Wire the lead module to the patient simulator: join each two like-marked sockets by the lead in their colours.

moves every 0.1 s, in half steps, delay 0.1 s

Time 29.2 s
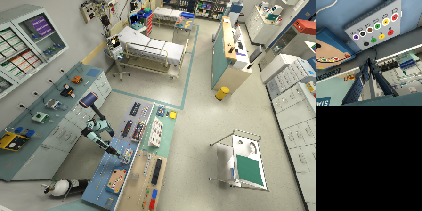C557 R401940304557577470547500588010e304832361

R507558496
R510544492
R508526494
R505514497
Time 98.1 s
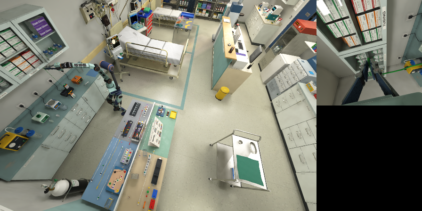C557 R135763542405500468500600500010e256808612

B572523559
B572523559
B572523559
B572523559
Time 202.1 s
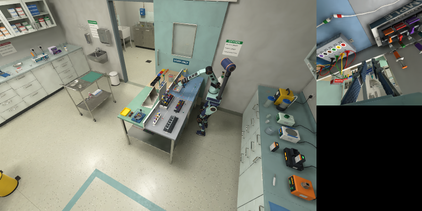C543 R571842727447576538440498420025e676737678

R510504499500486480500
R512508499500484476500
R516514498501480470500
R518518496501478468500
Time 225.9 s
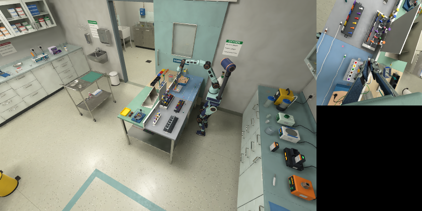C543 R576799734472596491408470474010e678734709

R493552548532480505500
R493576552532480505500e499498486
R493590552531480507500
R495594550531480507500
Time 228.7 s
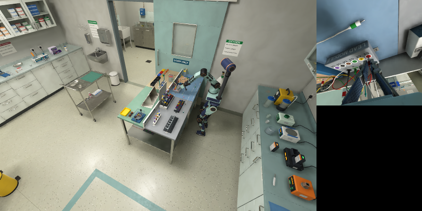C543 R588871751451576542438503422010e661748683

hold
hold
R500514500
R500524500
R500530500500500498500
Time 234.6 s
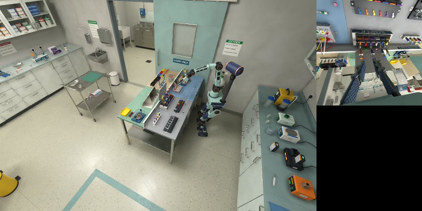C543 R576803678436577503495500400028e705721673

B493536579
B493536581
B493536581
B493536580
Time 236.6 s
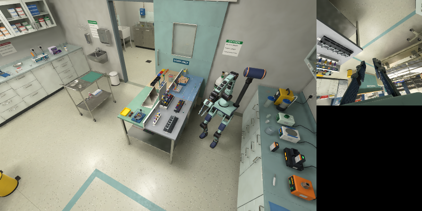C543 R630803532450577460563500422028e729721615

hold
B504501500
B509503500
B514504501
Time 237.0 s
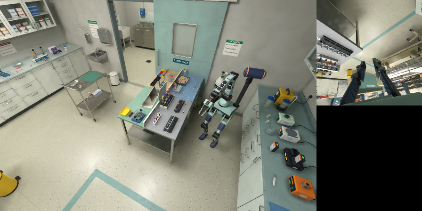C543 R630802532450577459563500422028e729721614

B519506502
B524508502
B529509501
B533510501
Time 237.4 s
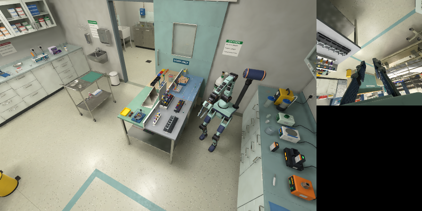C543 R625802523450577459563500423028e724721607

B538511502
B542513503
B546514503
B549515503
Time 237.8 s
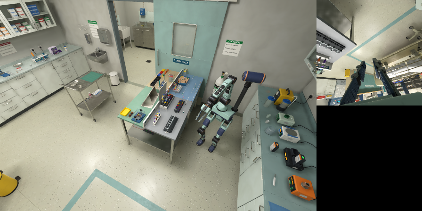C543 R616802507451577459564500423028e715721593

B553517503
B557518503
B559518503
B561519504
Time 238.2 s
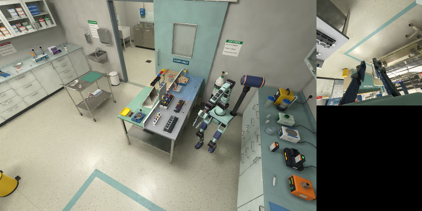C543 R603803485451577459565500424028e702721572

B564520504
B567520504
B568521504
B568521504
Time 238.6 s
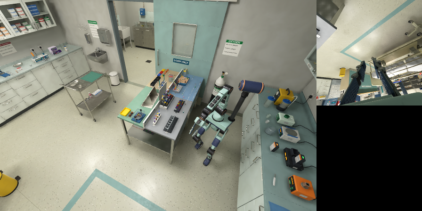C543 R586803455452577458566500425028e682721540

B569521504
B570522504
B570522504
B570522504
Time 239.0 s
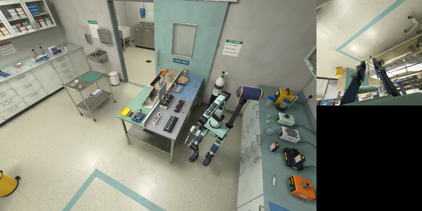C543 R572803430452577457566500425028e669721520

B570522504
B568521503
B567520503
B564519504
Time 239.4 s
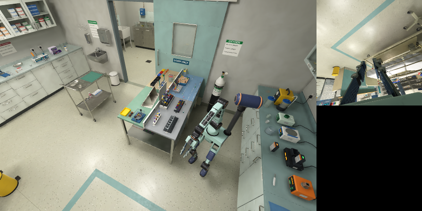C543 R555803397453577457567500426028e649721485

B562519504
B561519504
B558518503
B554517503
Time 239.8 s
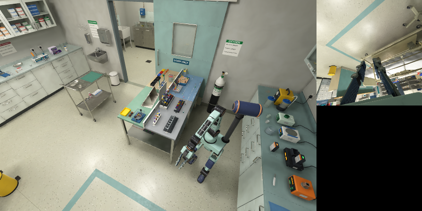C543 R544803374453577456568500427028e638721467

B550516503
B548515503
B545514502
B540512502
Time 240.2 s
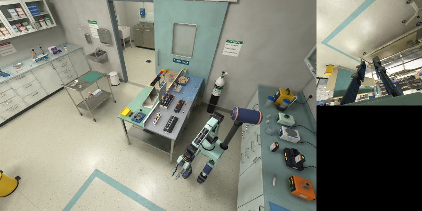C543 R533803353453577456569500427028e627721446

B535511502
B530509502
B526508502
B521506501
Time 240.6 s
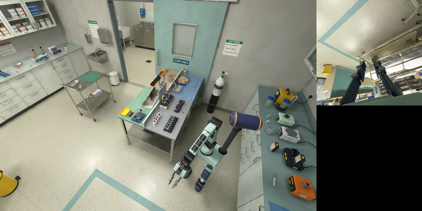C543 R526803338454577456569500428028e617721428

B516505501
B511504501
B506502500
hold
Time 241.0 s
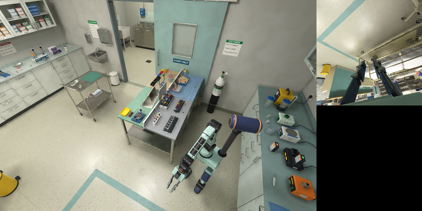C543 R523803333454577456569500428028e615721424

hold
hold
hold
hold
hold
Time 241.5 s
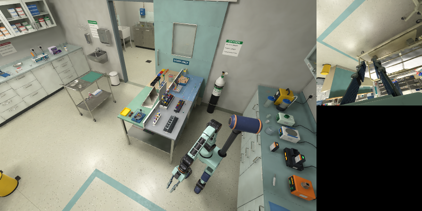C543 R523802333454577456569500428028e615721424

hold
B503500498
B506499496
B510499493
B514499491
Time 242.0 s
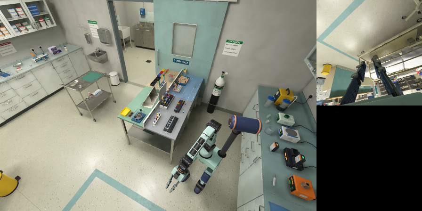C543 R521802333453577456569500427028e614721423

B517498489
B521498486
B524497483
B527497482
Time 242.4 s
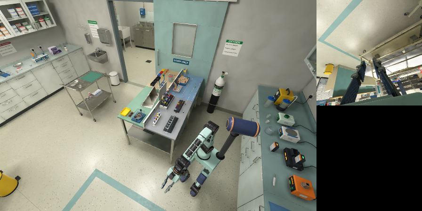C543 R509802332451577458565500424028e605721418

B530497480
B534496477
B537495475
B540495474
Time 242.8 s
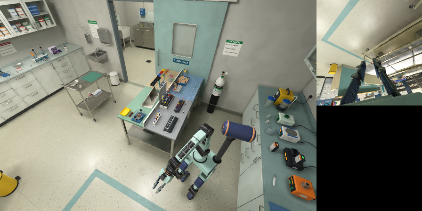C543 R493802332449577461561500421028e596721413

B543495472
B545495470
B548494467
B550494466
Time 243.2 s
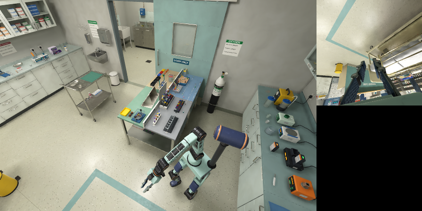C543 R468803333446577466554500416028e578721405

B554493464
B556493462
B558492460
B560492459
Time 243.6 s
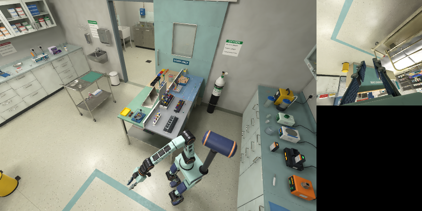C543 R438802339442577472544500410028e556721397

B563491458
B565491457
B566491456
B567491455
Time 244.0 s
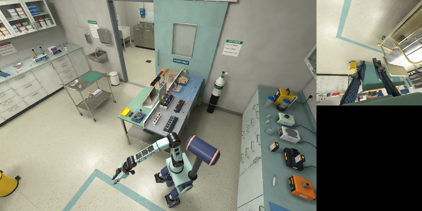C543 R399803350439577481530500405028e521721391

B569491453
B569491453
B570490453
B572490452
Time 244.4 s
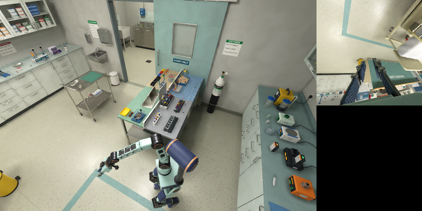C543 R368803365437577489518500402028e498721389

B573490450
B573490450
B573489451
B575489450
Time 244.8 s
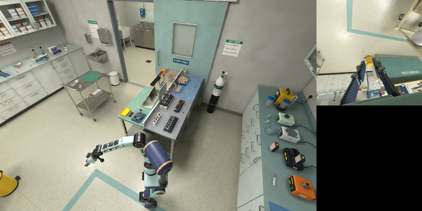C543 R333802388436577498503500400028e465721392

B574490450
B575490450
B575490450
B574489450
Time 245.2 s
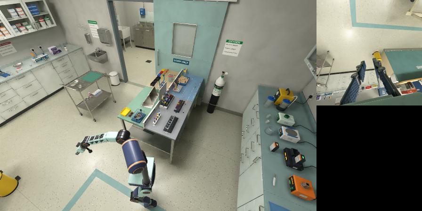C543 R301802415436577508487500401028e432721400

B574489450
B573490451
B573490451
B571490452
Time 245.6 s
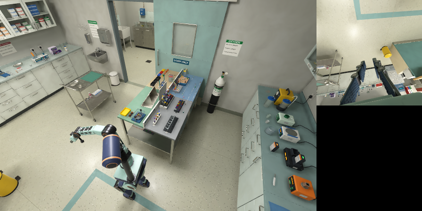C543 R274802448438577518472500404028e401721412

B570490452
B568491454
B566491455
B565491456
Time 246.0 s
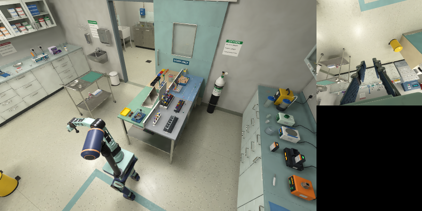C543 R253803482442577526459500409028e374721428

B564491457
B562492459
B560492460
B558493461
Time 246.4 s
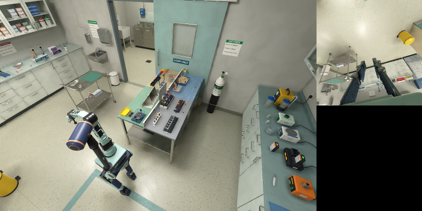C543 R238803519446577535446500416028e347721451

B556493462
B553493464
B551493466
B548494468
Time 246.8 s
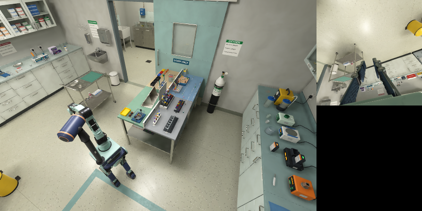C543 R230803549450577541437500423028e330721469

B545495470
B542495471
B540495473
B536496475
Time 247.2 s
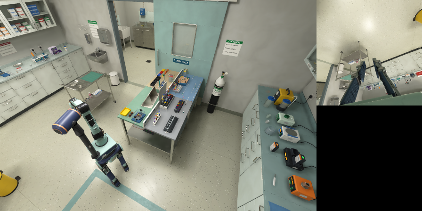C543 R226803573454577545430500429028e319721484

B533496478
B530497480
B527497482
B524498484
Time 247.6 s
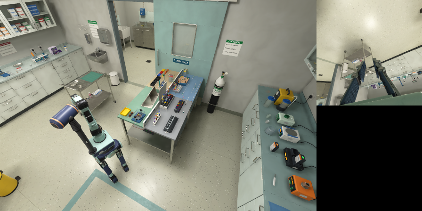C543 R224803590457577548426500433028e312721496

B521498486
B517498489
B513498491
B509499493
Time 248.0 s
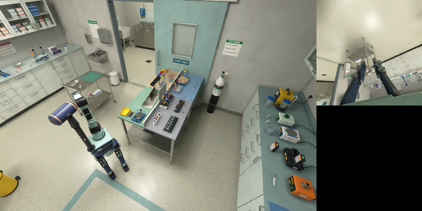C543 R224803600459577549423500436028e308721501

B506500496
hold
hold
hold
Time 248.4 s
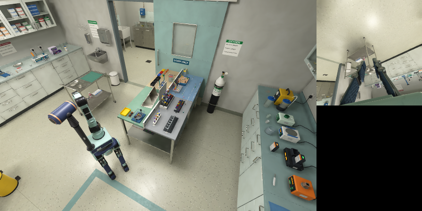C543 R224803602459577549423500436028e307721504

hold
hold
hold
B503500499
B506501497
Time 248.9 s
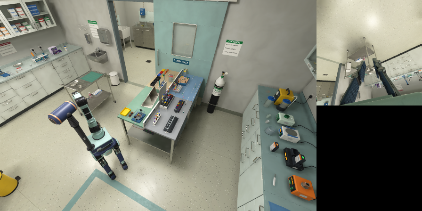C543 R224802602459577550423500437028e307721504

B510501494
B513502492
B517502490
B520502489
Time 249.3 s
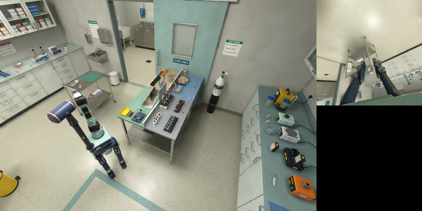C543 R223802607460577550422500438028e304721507

B524503487
B527503485
B530504483
B534504481
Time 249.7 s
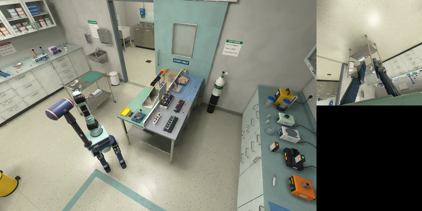C543 R220802619462577552419500441028e298721515

B537504479
B539504477
B543504475
B546505474
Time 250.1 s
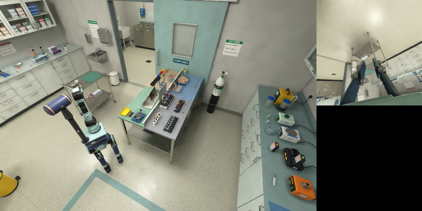C543 R217802640466577555415500448028e286721531

B548505473
B550505472
B553505470
B556506468
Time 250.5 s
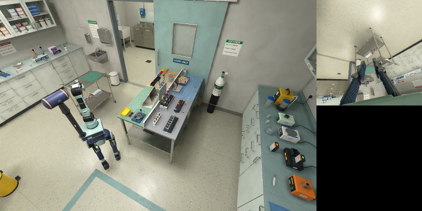C543 R215802664471577557410500455028e274721550

B558506467
B561506466
B563506465
B565506463
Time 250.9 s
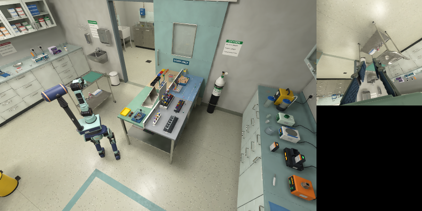C543 R216802690477577560407500464028e265721567

B566506462
B568506461
B569507461
B572507460
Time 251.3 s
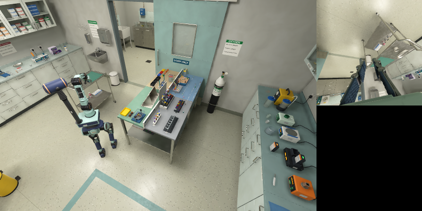C543 R221802726485577562403500476028e253721602

B572507459
B573506459
B574507458
B574507458
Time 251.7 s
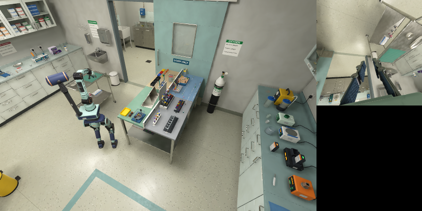C543 R228802756492577564401500487028e247721625

B575507458
B575506458
B574506458
B576507457
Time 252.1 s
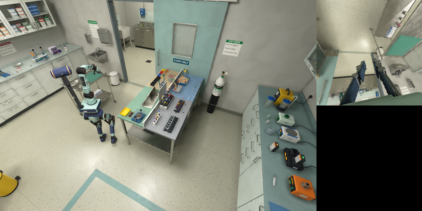C543 R241803790500577564400500500028e243721657

B576507457
B575507457
B574507458
B573507459
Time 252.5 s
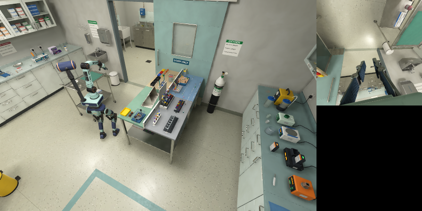C543 R259803822509577563401500513028e244721690

B573506459
B572506459
B570506460
B569507461
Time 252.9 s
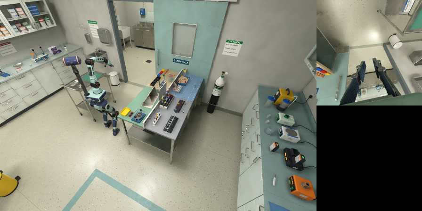C543 R283803853517577562404500527028e250721729

B568507461
B566506462
B563506464
B563506465
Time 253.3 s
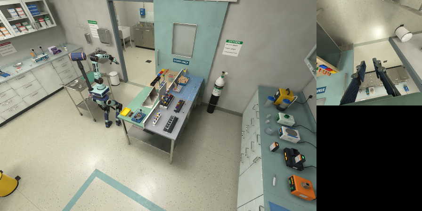C543 R303803874524577560407500537028e256721750

B560506467
B558506467
B556506468
B553505470
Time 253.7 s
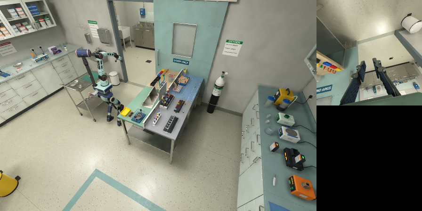C543 R325803893530577557411500546028e265721775

B551505472
B548505473
B545505474
B541504476
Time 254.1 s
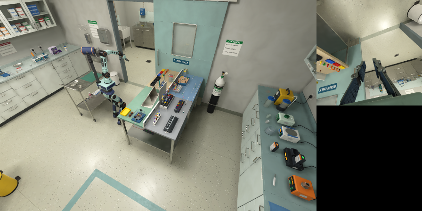C543 R347803908535577554416500554028e278721799

B539504478
B536504480
B532504482
B529503483
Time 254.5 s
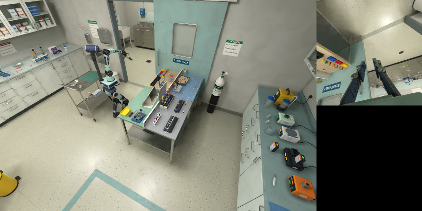C543 R362803917538577551420500560028e287721813

B526503485
B522503487
B520503489
B516502491
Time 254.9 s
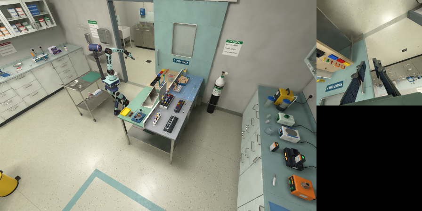C543 R371803921540577550422500563028e291721819

B512501493
B509501495
B506501497
hold
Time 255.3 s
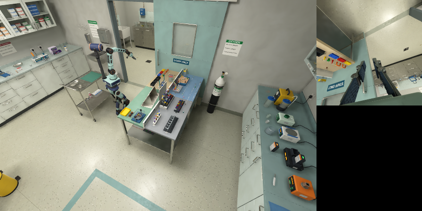C543 R376802924541577549423500564028e295721824

hold
hold
B502501498
B505503492
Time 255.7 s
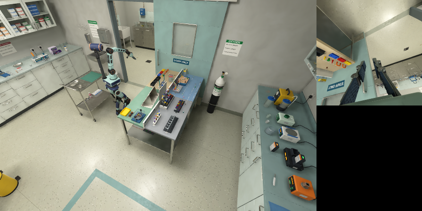C543 R376802924541577549423500564028e295721824

B510506484
B514508476
B519511469
B524513462
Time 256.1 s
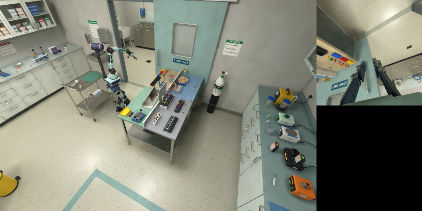C543 R384802924544577547427500568028e297721828

B528516455
B531517449
B535519443
B538521438
